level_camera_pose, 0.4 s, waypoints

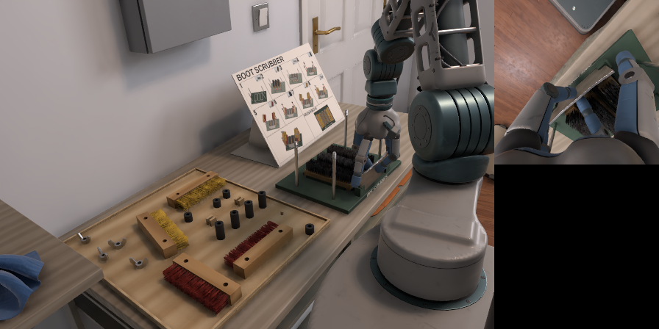R 282 520 916, -1 100 1, -75 -1 66, 6, tips 0 -12 157, 97 0 156, 0 13 157, -97 0 156. Base. Camera 584, -4 47 88, 100 8 0
R571630479499600501425499566006t500500500i500500500m500500500r500500500 B500500500

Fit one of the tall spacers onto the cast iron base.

R571629479500600502425499566011t500498500i518500489m500503500r482500489
